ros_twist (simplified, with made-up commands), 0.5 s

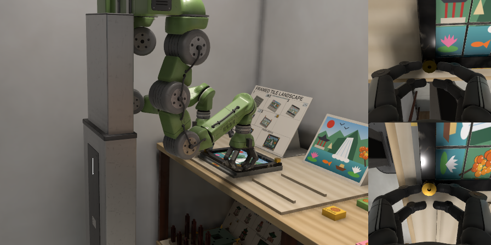R 357 -145 44, 0 1 -100, 100 1 0, 25, tips 18 -21 131, 18 20 132, -18 14 129, -18 -14 129. L 339 124 45, -1 0 -100, -6 -100 0, 26, tips 18 21 131, 18 -21 131, -18 -13 129, -18 14 129. Base. Camera -560 -1414 581, 45 86 -22, 89 -46 3

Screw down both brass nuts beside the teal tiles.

right_twist: {linear: {x: 0.030, y: 0.021, z: 0.002}, angular: {x: -0.02, y: -0.02, z: 2.16}}
right_gripper: {position: 0.029}
right_thumb: {thumb_x: 0.000, thumb_y: -0.004, thumb_z: 0.000}
right_index: {index_x: 0.000, index_y: 0.003, index_z: -0.002}
right_middle: {middle_x: 0.000, middle_y: 0.013, middle_z: 0.002}
right_ring: {ring_x: 0.000, ring_y: -0.013, ring_z: 0.003}
left_twist: {linear: {x: 0.021, y: -0.032, z: 0.000}, angular: {x: 0.02, y: 0.00, z: 2.17}}
left_gripper: {position: 0.029}
left_thumb: {thumb_x: 0.000, thumb_y: 0.000, thumb_z: 0.000}
left_index: {index_x: 0.000, index_y: -0.002, index_z: -0.002}
left_middle: {middle_x: 0.000, middle_y: -0.013, middle_z: 0.002}
left_ring: {ring_x: 0.000, ring_y: 0.013, ring_z: 0.003}
cmd_vel: {linear: {x: 0.000, y: 0.000}, angular: {z: 0.000}}
